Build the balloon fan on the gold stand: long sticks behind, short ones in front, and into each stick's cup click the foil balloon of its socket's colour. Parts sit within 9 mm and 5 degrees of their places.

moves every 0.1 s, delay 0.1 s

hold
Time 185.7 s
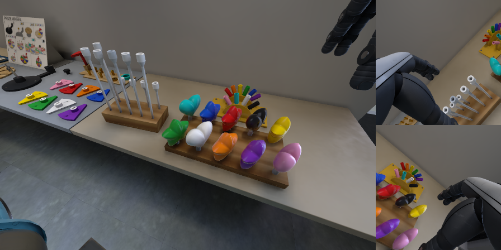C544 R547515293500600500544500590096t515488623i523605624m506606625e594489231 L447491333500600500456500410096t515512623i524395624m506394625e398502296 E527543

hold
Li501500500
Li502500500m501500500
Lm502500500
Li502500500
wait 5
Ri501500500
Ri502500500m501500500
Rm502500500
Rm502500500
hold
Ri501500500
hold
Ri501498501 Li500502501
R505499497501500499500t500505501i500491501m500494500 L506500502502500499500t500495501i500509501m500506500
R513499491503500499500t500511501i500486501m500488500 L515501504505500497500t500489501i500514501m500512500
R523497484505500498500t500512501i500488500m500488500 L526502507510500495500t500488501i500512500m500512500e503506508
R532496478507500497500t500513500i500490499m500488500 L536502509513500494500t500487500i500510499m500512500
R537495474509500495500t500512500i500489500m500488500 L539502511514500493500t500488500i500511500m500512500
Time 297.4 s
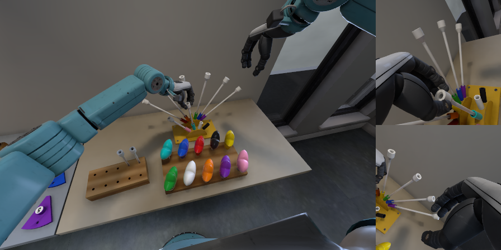C548 R547551353500600500477500597036t515521624i524572625m507573625e613526293 L499597365523597506450517415013t515468624i524441625m506440625e429562286 E487548

L499505501499501499500
L500505501499500499500
L500506501500500499500
L501506500
L501506500
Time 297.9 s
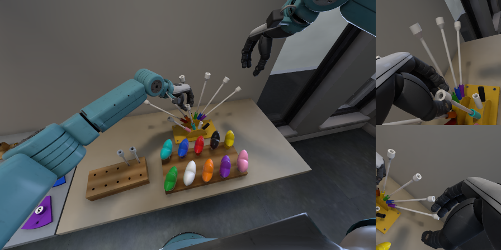C548 R547551353500600500477500597036t515521624i524572625m507573625e613526293 L499600365525597505450518415013t515468624i524441625m506440625e430563286 E487548

L501506501
L501506501
L502505500
L502505500
L501504500
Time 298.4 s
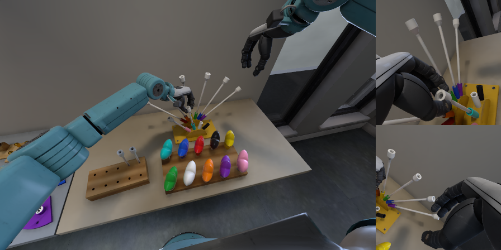C548 R547551353500600500477500597036t515521624i524572625m507573625e613526293 L499603365525597505450518415013t515468624i524441625m506440625e431565285 E487548

hold
Lt501490497i498505498
Lt501488497i498506498m500507497
Lt501487497i498507498
Lt500494499i500503499m500503499
Lt499500500i501500500m500499500
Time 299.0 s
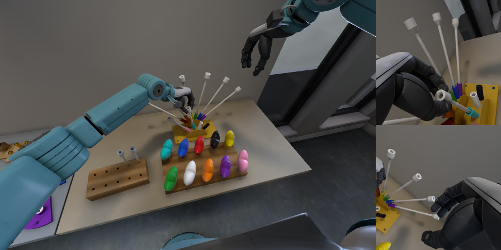C548 R547551353500600500477500597036t515521624i524572625m507573625e613526293 L499603365525597506450518416012t515468624i524441625m506441625e431565285 E487548

Lt500501500i500499500
Lt500502500i500498500m500498500
Lt500502500i500497500m500497500
L500501500t500503499i500496500m500496500
Lt500508500i500490500m500490500
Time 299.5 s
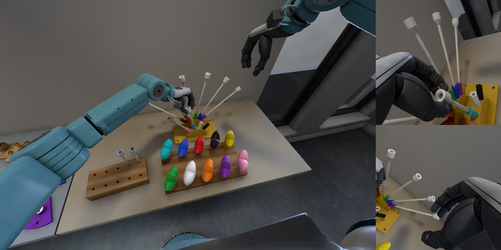C548 R547551353500600500477500597036t515521624i524572625m507573625e613526293 L499604365525597505450518415018t515471624i524439625m506438625e431565285 E487548

Lt500507500
Lt500504500
Li499498500
hold
hold
L499494500
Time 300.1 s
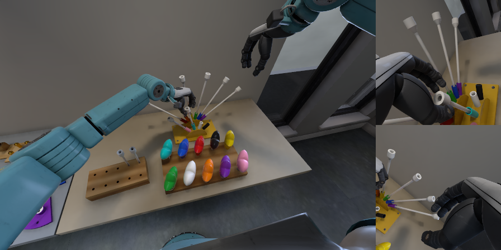C548 R547551353500600500477500597036t515521624i524572625m507573625e613526293 L499604365525597505450518415034t515477624i524429625m506428625e431565285 E487548

L496484499
R494502498 L492477494500499500500
R485506495 L489476487500498500500t500501501i500499500m500499500
R473512492500499500500 L481477482500497501500
R462516489500498500500 L470477479499495502500
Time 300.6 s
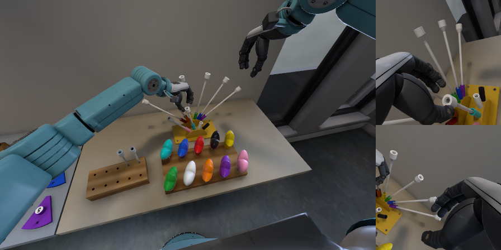C548 R544552352500600500477500597036t515521624i524572625m507573625e611526294 L496596362524597506451518415034t515478624i524429625m506428625e425563285 E487548

R455519487500498500500 L461478479499492502500e460492488
R453520486500498500500 L456480480498491502500e460490486
R452520485500498500500 L454481480497491502500
R452521486e465499522 L454482481497491502500
R452520486500498500500e464499520 L454483482498491503500
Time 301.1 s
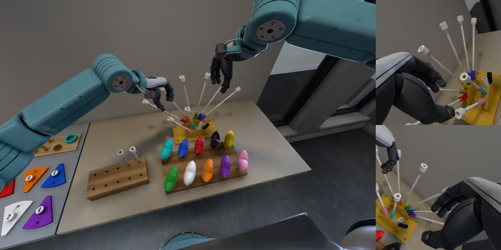C548 R521562345501600500474500597036t515521624i524572625m507573625e599526305 L476584352520598507463515408036t515478625i524428625m506428625e405560278 E487548

R452520486e460501520 L454483481498491503500
R452520485500498501500e458503517 L454483481497491503500
R452520485500498501500 L453483482497491503500
R452520486500498501500 L453482481498490503500
R452521486500498500500 L454484480497490502500
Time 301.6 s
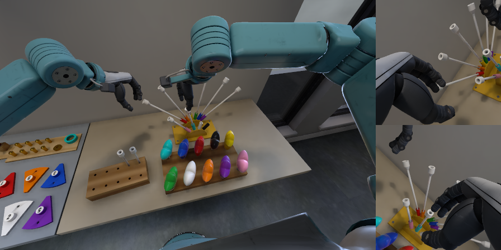C548 R495573337500600500471500596036t515521624i524572625m507573625e576527315 L451575341514599507478510403036t515478625i524428625m506427625e388554267 E487548

R452520486500498500500 L454483482497491502500
R452520486500498500500e453510503 L454483482497491503500
R452521486500498501500e452509499 L454483481498491503500e480486474
R453521485500498501500e454511496 L454483481498491503500
R453522485500498500500e453511492 L454482481498490503500
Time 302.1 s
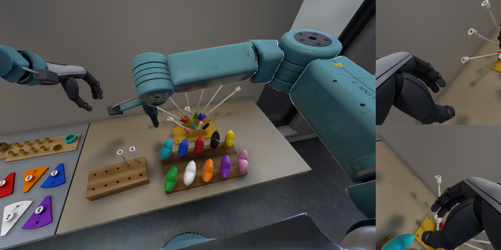C548 R469584329500600500468500595036t515521624i524572625m507573625e550532317 L426566331509600505496505400036t515478625i524428625m506427625e376548253 E487548

R455525486500498500500 L454483481498490503500
R462527489e464523489 L454483482498491502500
R472528492500499501500e475533490 L454483482497491502500
R484526495e488534493 L459484483498491503500
R494521498e496525496 L464486486498492503500
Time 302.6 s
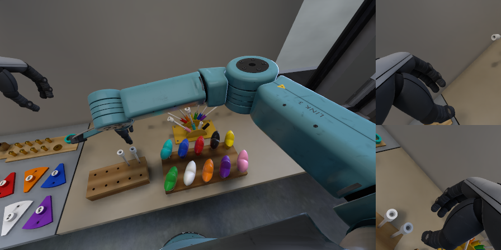C548 R448598323501600499465501594036t515521624i524572625m507573625e529543312 L401557320504600502513502401036t515478625i524428625m506427625e369542239 E487548

R499514500e500514498 L472490489498494502500
L480493492499496501500
L488495495
hold
hold
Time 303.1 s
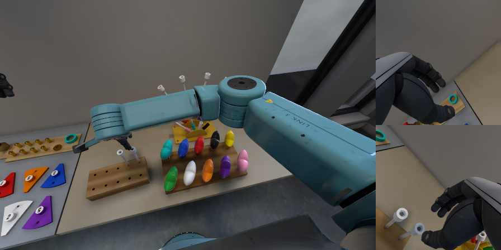C548 R446604322500600500465500594036t515521624i524572625m507573625e527550311 L387551315501600501523500403036t515478625i524428625m506427625e367539232 E487548

hold
hold
R500509500e502510499
R500518501e502519497
R500523501501499500500e500523495
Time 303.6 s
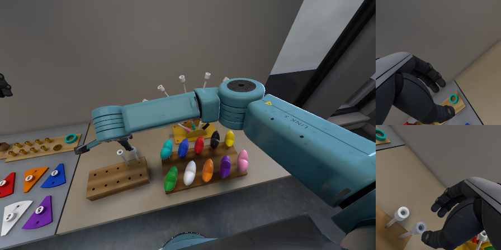C548 R446607322500600500465500594036t515521624i524572625m507573625e528551311 L387551315501600500523500403036t515478625i524428625m506427625e367539233 E487548

R500524501e500523494
R500522500e501522494
R500517500
R500509500
hold
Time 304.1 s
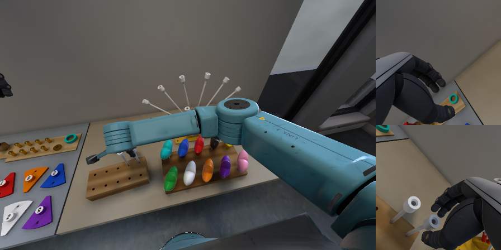C548 R446618322500600500464500593036t515521624i524572625m507573625e528563308 L387551315501600500523500403036t515478625i524428625m506427625e367539232 E487548

hold
Rt500503500i500497500m500497500
Rt500505500i500495500m500495500
Rt500505500i500495500
Rt500505500i500495500m500495500
Rt500504500i500495500m500495500
